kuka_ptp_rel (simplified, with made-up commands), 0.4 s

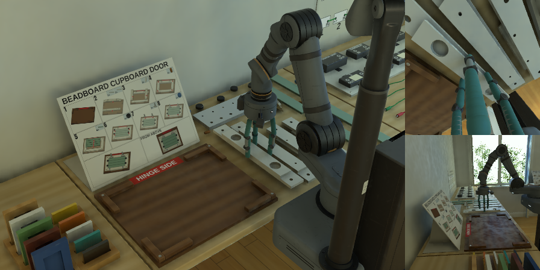R joints 18 -10 19 131 -9 35 -17, 480 -87 823, -1 0 -100, -1 -100 0, 67. Torso joints 665. Base. Camera -552 945 1906, 64 -50 -58, -62 -79 0

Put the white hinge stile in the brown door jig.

PTP_REL {A1 -5.66, A2 1.85, A3 -4.17, A4 -2.24, A5 -2.36, A6 7.02, A7 13.91}
GRIP(54.4)
